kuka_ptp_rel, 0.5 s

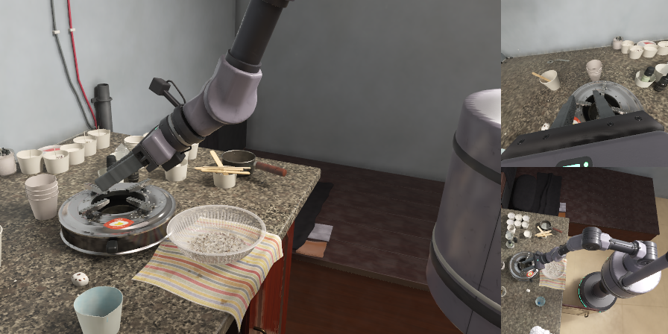R joints -43 72 86 146 38 1, 497 511 122, 42 68 -60, 86 -52 1, 40. Torso joints 286. Camera -294 608 470, 83 -39 -39, -41 -91 4

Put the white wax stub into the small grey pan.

PTP_REL {A1 -8.28, A2 0.56, A3 4.24, A4 0.70, A5 4.73, A6 -4.35}
GRIP(50.2)
